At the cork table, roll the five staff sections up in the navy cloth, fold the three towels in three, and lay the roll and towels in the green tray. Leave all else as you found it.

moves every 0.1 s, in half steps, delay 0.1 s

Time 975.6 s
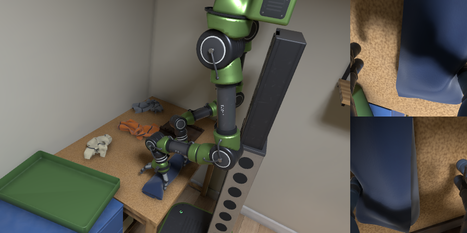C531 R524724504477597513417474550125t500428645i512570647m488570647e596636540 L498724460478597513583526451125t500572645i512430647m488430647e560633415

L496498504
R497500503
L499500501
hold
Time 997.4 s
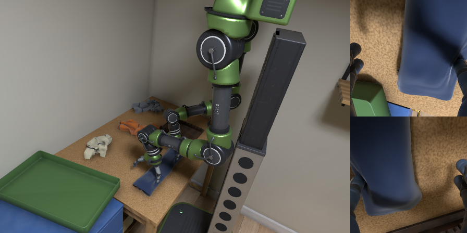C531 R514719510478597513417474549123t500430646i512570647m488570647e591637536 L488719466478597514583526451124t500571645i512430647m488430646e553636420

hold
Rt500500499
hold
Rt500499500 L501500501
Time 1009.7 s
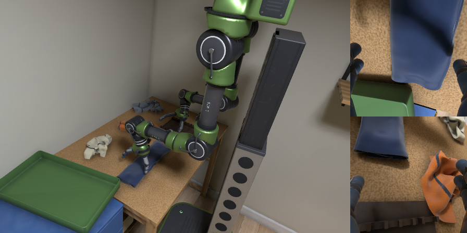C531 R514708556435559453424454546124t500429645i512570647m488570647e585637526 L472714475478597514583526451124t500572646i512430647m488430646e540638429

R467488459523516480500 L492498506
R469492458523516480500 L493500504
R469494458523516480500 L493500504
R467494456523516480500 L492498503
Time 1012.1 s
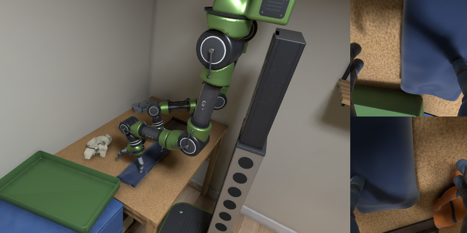C531 R491718524478597513417474549124t500429645i512570647m488570647e572637532 L466718479478597513583525450124t500571645i512430647m488430646e533637434

R499502501 L500502500
R497502503 L497502503
R493502504 L493502504
R490502507 L489502509
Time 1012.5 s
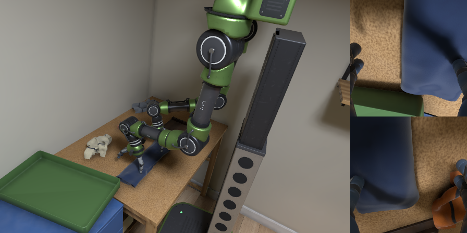C531 R491718524478597513417474549124t500429645i512570647m488570647e571637532 L466718479479597513583525451124t500571645i512430647m488430646e532637434

R484502510 L484502510
R482500513 L480502511
R482500513 L479502513
R482500513t500501501 L479502513
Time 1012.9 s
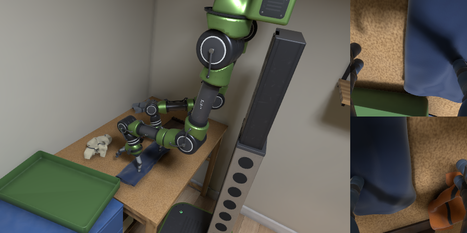C531 R488718526478597513417475549125t500428645i512570647m488570647e568637532 L462718481479597513583525451124t500571645i512430647m488430646e529637437

R482502513 L479502513
R479502513 L479500513
R479502513 L479500513
R479500513 L479500513
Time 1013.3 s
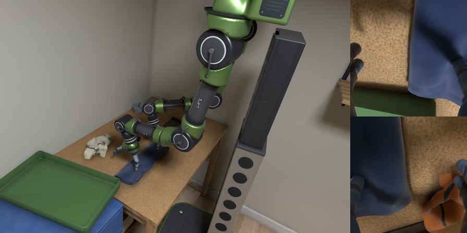C531 R484718528478597513417475549124t500428646i512570647m488570647e565636532 L459718483479597513583525451124t500571645i512430647m488430646e526637439

R482500513 L479500513
R480500514t500501500 L479502513
R482502513 L479502513
R482502513 L479502513
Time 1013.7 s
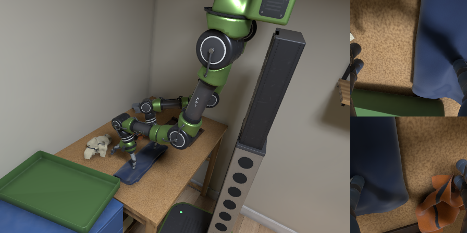C531 R481718530478597513417474549124t500429646i512570647m488570647e562636532 L455718485478597513583525451124t500571645i512430647m488430646e522636441

R482500513t500501500 L482500513
R483500511 L483500511
R487500507 L489500509
R493500504 L493500504
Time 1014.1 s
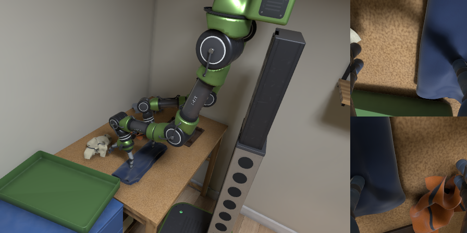C531 R477718532478597513417474549124t500429645i512570647m488570647e558635533 L452719487478597513583525451124t500571645i512430647m488430646e519635443

hold
hold
hold
hold
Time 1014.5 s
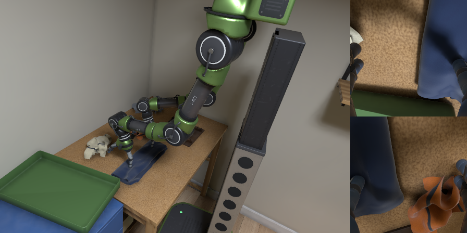C531 R477718532478597513417474549124t500429645i512570647m488570647e557635533 L451719488478597514583526451124t500571645i512430647m488430646e518635444

R500496500 L500494500
R503490500 L501488499
R506480497t500500501 L504478499
R511474494 L510472496
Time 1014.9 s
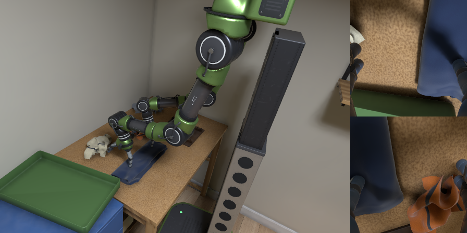C531 R477717532478597514417474549123t500429645i512570647m488570647e558635533 L451718488478597514583526451124t500571645i512430647m488430646e518635444

R521476487 L518476490
R531484483t500500499 L528484483
R542492477t500500499 L541492476
R547496473 L547494473
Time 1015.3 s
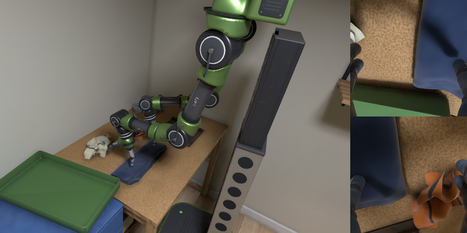C531 R480714530477596514417474549123t500429646i512570647m488570647e562636532 L454714486478597514583526451124t500571646i512430647m488430646e521636441

R549500470 L551500471
R548504471 L549504473
R542508474 L544508476
R537512480 L537512480
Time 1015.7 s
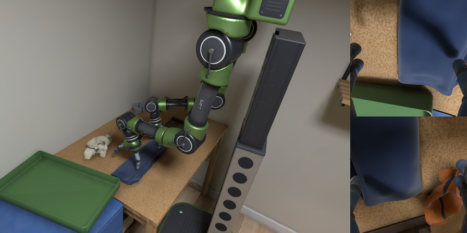C531 R489714525477596514417473549124t500429645i512570647m488570647e571637532 L463714481478597514583526451124t500571646i512430647m488430646e531637435

R527512484 L527512484
R518508490 L518510490
L508504494
R506502497
